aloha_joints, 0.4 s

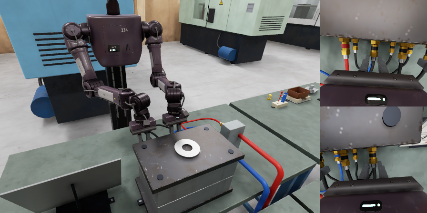R joints 27 -7 -24 73 -6 -91 31, 585 -19 1019, 19 -1 -98, 0 -100 1, 24. L joints 21 -2 -6 82 -22 -93 29, 583 142 1018, 19 0 -98, 0 -100 0, 24. Torso joints 933. Base. Camera 1179 -208 1586, -79 35 -51, 40 92 1
[0.370, -0.038, -0.113, 1.435, -0.384, -1.621, 0.498, 0.22, 0.477, -0.127, -0.425, 1.272, -0.098, -1.585, 0.535, 0.22, 0.933, 0.000, 0.000, 0.000]

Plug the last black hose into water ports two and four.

[0.244, -0.025, -0.081, 1.710, -0.412, -1.669, 0.484, 0.22, 0.371, -0.061, -0.440, 1.555, -0.103, -1.686, 0.540, 0.22, 0.933, -0.001, 0.000, 0.000]
